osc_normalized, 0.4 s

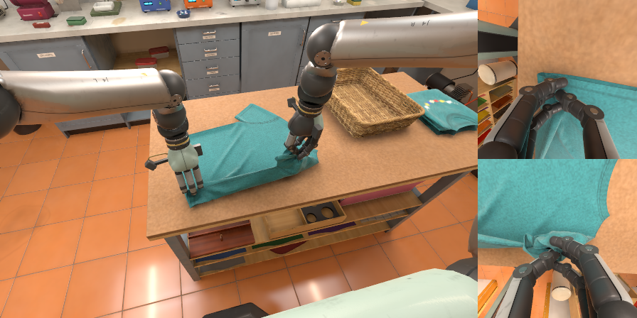R 527 -295 97, 0 -1 -100, 16 -99 1, 0, tips 0 -5 146, 23 -3 144, 0 13 150, -23 -5 143. L 511 32 33, -31 -5 -95, 94 14 -31, 0, tips 0 6 144, 23 6 143, 0 -11 149, -23 4 143. Base. Camera 131 -20 588, 63 -15 -76, -23 -97 0

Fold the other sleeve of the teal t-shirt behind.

[0.043, -0.010, 0.103, 0.000, 0.000, 0.000, 1.00, 0.000, 0.000, 0.000, 0.000, 0.000, 0.000, 0.000, 0.000, 0.000, 0.000, 0.000, 0.000, 0.000, 0.000, 0.000, 0.000, 0.000, 0.000, 1.00, 0.000, 0.000, 0.000, 0.000, 0.000, 0.000, 0.000, 0.000, 0.000, 0.000, 0.000, 0.000, 0.000, 0.000, 0.000]
